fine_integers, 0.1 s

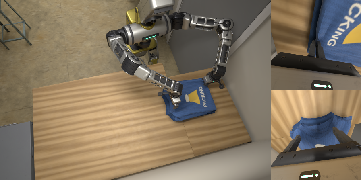R 494 16 124, 0 10 -100, -100 10 1, 110. L 463 326 66, 0 -1 -100, -13 -99 1, 5. Base. Camera 748 -375 1223, -34 16 -93, 36 93 3
49448,1630,12410,-20629,22771,1050,10986,46339,32649,6589,31290,-2058,-33,479,0,0,0

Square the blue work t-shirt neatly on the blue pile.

49449,1638,12408,-20630,22771,1049,10986,46413,32715,6489,31326,-2066,-85,368,0,3,1
